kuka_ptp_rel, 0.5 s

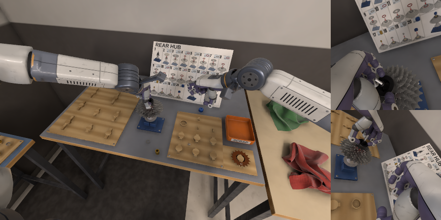R joints 79 34 -77 96 82 -49 0, 590 -4 196, 10 18 -98, 49 85 21, 30, tips 16 16 107, 16 79 108, 6 44 75, -10 40 66, -21 39 60. L joints 109 47 -122 110 56 -55 96, 590 196 142, 3 -18 -98, -97 -26 1, 19, tips 18 -22 107, 18 -70 107, 6 -44 70, -10 -40 62, -21 -39 56. Torso joints 703. Base. Head 13 45. Camera 128 19 590, 68 16 -71, 23 -97 0

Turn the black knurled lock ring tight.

R: PTP_REL {A1 0.04, A2 -0.11, A3 -0.01, A4 -0.11, A5 0.01, A6 -0.04, A7 0.00}
R: GRIP(30.3)
L: PTP_REL {A1 0.16, A2 2.90, A3 -1.66, A4 -9.30, A5 34.85, A6 19.18, A7 -62.59}
L: GRIP(4.5)
L: SET_thumb({thumb_x 0.2, thumb_y -3.5, thumb_z -1.2})
L: SET_index({index_x 0.6, index_y 3.5, index_z -0.1})
L: SET_middle({middle_x 0.0, middle_y -0.1, middle_z -4.2})
L: SET_ring({ring_x 0.2, ring_y -0.3, ring_z -3.3})
L: SET_little({little_x -0.8, little_y -0.6, little_z -2.8})
